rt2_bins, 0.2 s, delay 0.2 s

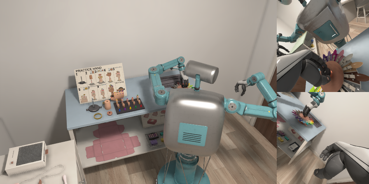R 399 -344 165, -1 0 -100, 86 51 -1, 40, tips 15 20 125, 24 75 125, 7 74 125. L 520 97 94, 0 0 -100, 77 63 0, 24, tips 15 -25 124, 23 -65 126, 6 -64 125. Base. Camera -1191 83 1221, 79 20 -58, 23 -97 -2

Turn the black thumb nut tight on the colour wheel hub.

0 128 128 128 128 128 128 150 128 128 128 128 128 128 128 128 128 128 128 128 128 128 128 173 128 130 128 128 127 128 128 127 128 128 128 128
